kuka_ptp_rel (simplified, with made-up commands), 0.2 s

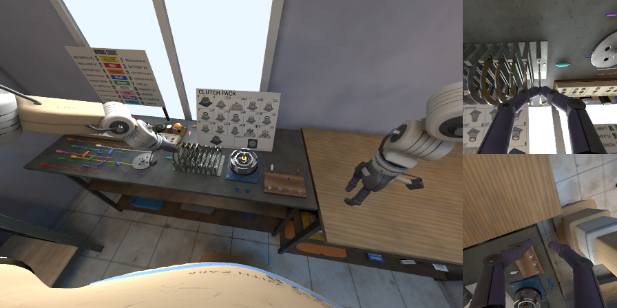R joints 111 46 -117 112 -73 8 -3, 362 -323 992, 0 0 -100, -92 39 0, 27, tips 0 -22 146, 0 22 146. L joints 96 44 -125 94 -38 -20 45, 522 340 917, 50 0 -87, 1 100 0, 0, tips 0 8 146, 0 -7 147. Torso joints 574. Base. Head 8 49. Camera 95 11 1440, 64 9 -76, 14 -99 0

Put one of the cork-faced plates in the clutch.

R: GRIP(27.6)
L: PTP_REL {A1 0.59, A2 0.32, A3 0.17, A4 0.42, A5 -0.61, A6 0.19, A7 0.11}
L: SET_thumb({thumb_x 0.0, thumb_y -17.4, thumb_z -12.6})
L: SET_index({index_x 0.0, index_y 23.3, index_z -20.2})
